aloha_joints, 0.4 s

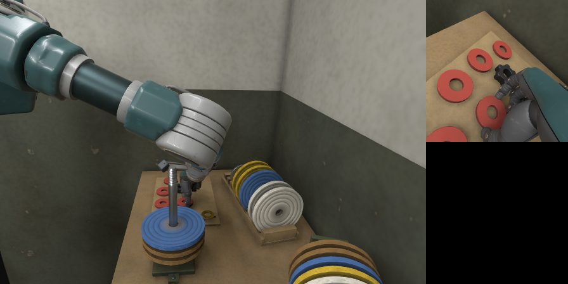R joints 65 36 -107 89 92 -25 -31, 460 -11 22, -6 2 -100, 26 97 1, 31, tips 15 15 124, 15 79 126, 7 44 69, -10 40 61, -21 39 55. Torso joints 777. Base. Camera 135 -718 527, 48 80 -36, 86 -50 4
[1.127, 0.627, -1.873, 1.550, 1.598, -0.431, -0.534, 0.32, 0.015, 0.015, 0.124, 0.015, 0.079, 0.126, 0.007, 0.044, 0.069, -0.010, 0.040, 0.061, -0.021, 0.039, 0.055, 0.777, 0.000, 0.000, 0.000]

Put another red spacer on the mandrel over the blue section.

[1.154, 0.641, -1.876, 1.587, 1.573, -0.449, -0.490, 0.17, 0.015, 0.022, 0.124, 0.016, 0.071, 0.125, 0.007, 0.044, 0.065, -0.010, 0.040, 0.059, -0.021, 0.040, 0.052, 0.777, 0.000, 0.000, 0.000]
